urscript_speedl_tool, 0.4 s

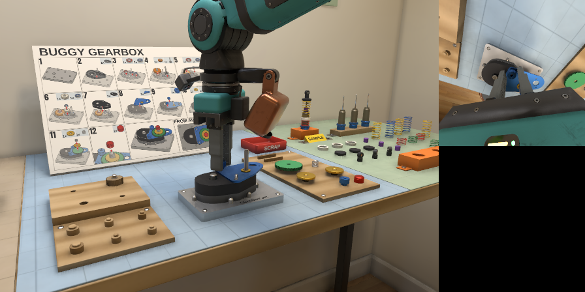R 3 179 570, 0 100 0, 41 0 91, 25. Camera 1044, 0 26 97, 100 0 0

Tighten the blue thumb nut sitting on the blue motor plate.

speedl(in_tool([-0.001, -0.001, 0.001, 0.01, 0.00, -2.08]), a=5)
rq_move(184)
